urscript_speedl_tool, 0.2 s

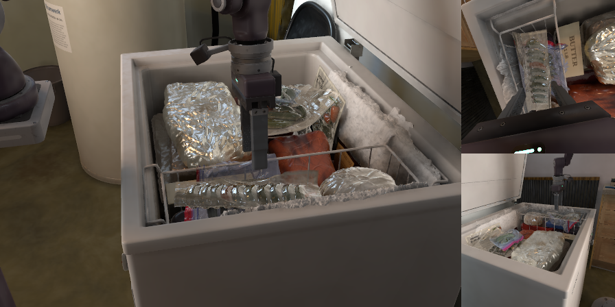R 33 439 676, 3 99 -15, -19 15 97, 64. Camera 1292, -1 55 84, 100 2 0

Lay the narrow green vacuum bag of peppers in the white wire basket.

speedl(in_tool([0.000, 0.163, -0.133, 0.03, 0.01, -0.01]), a=5)
rq_move(107)
